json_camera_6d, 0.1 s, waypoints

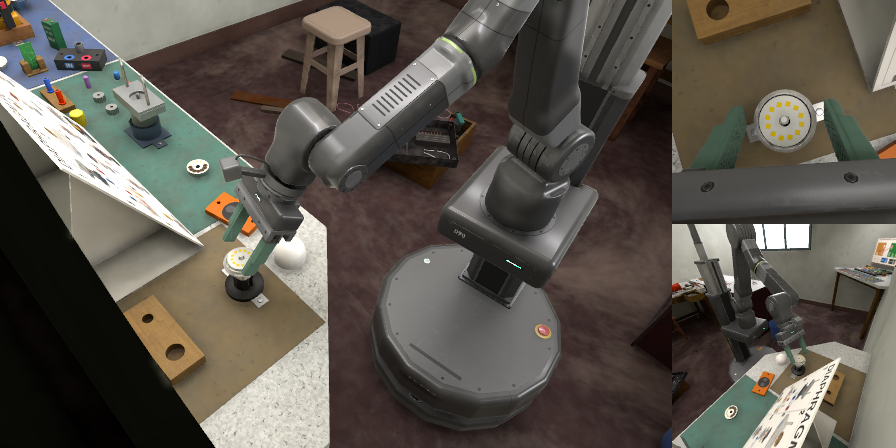R -148 42 771, -51 74 45, -51 -68 53, 64. Camera 705, 7 -67 -74
{"arm": {"position": [-0.148, 0.042, 0.771], "rotation": [-0.691, -0.041, -0.721, -0.512, -0.676, 0.529], "gripper": 0.064}}

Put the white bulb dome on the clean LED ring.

{"arm": {"position": [-0.138, 0.028, 0.768], "rotation": [-0.689, -0.052, -0.723, -0.510, -0.673, 0.535], "gripper": 0.075}}
